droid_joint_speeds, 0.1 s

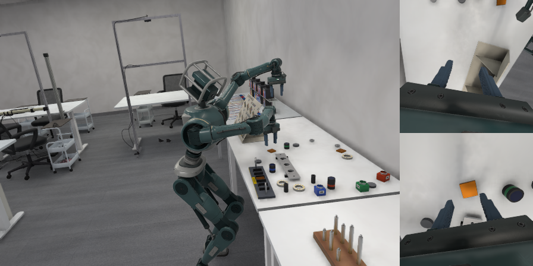R joints 95 -9 -91 74 -85 90 -47, 408 133 64, 0 -1 -100, 77 64 -1, 55. L joints 149 50 -129 76 -58 109 -50, 440 381 317, -1 0 -100, -93 -37 1, 56. Torso joints 320. Base. Camera 530 -1596 747, -30 90 -32, 95 28 -11

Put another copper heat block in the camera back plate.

[-0.07, -0.06, -0.05, -0.08, -0.05, -0.05, -0.02, 0.50, 0.00, 0.01, 0.00, 0.00, 0.00, 0.00, -0.01, 0.49, 0.000, 0.000, 0.000, 0.00]
